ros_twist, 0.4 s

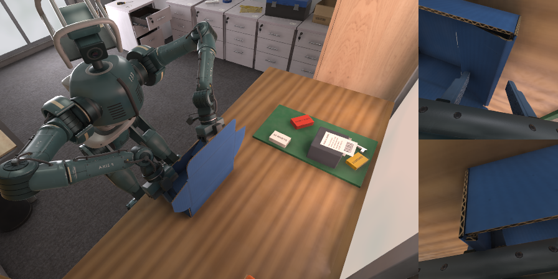R 497 -211 845, 49 -6 -87, 13 99 1, 9. L 533 23 891, 40 -28 -87, 18 96 -22, 67. Base. Camera 840 -462 1587, -39 55 -74, 85 52 -6

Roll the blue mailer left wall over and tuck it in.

right_twist: {linear: {x: 0.000, y: 0.000, z: 0.000}, angular: {x: 0.00, y: 0.00, z: 0.00}}
right_gripper: {position: 0.007}
left_twist: {linear: {x: -0.006, y: -0.002, z: -0.060}, angular: {x: 0.37, y: -0.23, z: 0.11}}
left_gripper: {position: 0.040}
cmd_vel: {linear: {x: 0.000, y: 0.000}, angular: {z: 0.000}}
